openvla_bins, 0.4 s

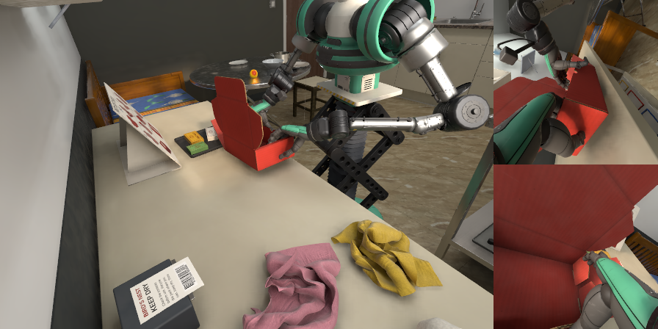R 26 -119 998, -2 89 46, -100 0 -5, 96, tips 15 -37 106, 21 130 107, 4 130 108, -13 131 104, -31 125 83. L 109 -39 858, -55 73 41, 50 68 -55, 13, tips 17 -34 123, 21 -61 125, 4 -62 125, -12 -64 121, -27 -70 109. Base. Camera 1298, -8 -84 -54

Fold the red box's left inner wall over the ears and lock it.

128 128 128 128 128 128 255 128 128 128 128 128 128 128 128 128 128 128 128 128 128 128 129 128 128 128 127 128 0 128 133 130 128 128 128 128 128 128 128 126 128 127 125 129 128 128 128
